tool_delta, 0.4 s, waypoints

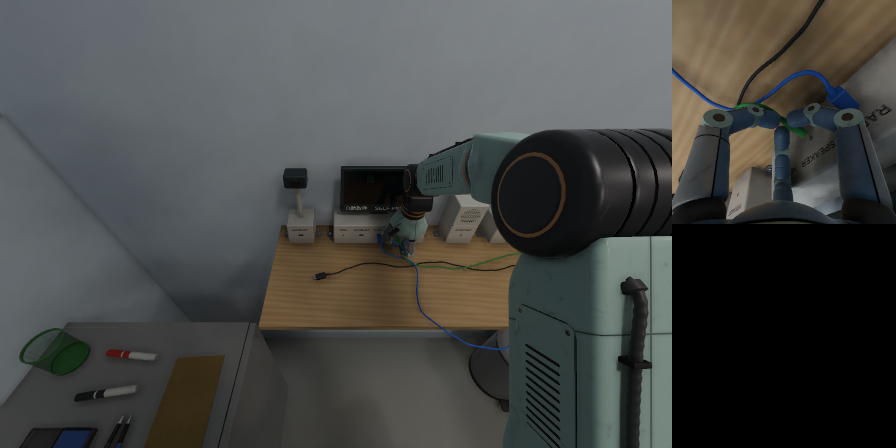R 191 559 482, -1 100 10, -16 -10 98, 10, tips 0 -14 133, 12 5 133, -11 4 133. Base. Head 0 44. Camera 591, 0 70 72, 100 0 0

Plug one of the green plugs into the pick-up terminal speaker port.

R499505494497500500490t500503498i494499496m505500497
